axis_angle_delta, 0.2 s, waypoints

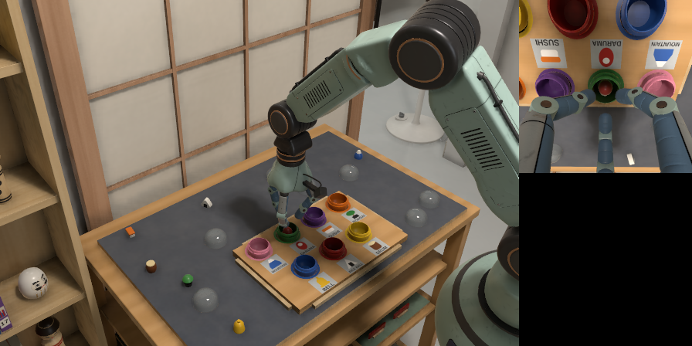R 95 -466 87, 0 0 -100, 88 -48 0, 30, tips 0 -23 146, 20 11 147, -20 12 147. Base. Camera 727 209 861, -51 -63 -58, -78 63 0

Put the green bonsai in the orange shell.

position: 0.0 0.0 0.5; rotation: 0.98 0.21 -0.04 0.1; gripper: 2.9; thumb: 0.0 0.0 0.0; index: 0.0 -0.1 0.0; middle: 0.0 0.0 0.0
base: 0.0 0.0 0.0
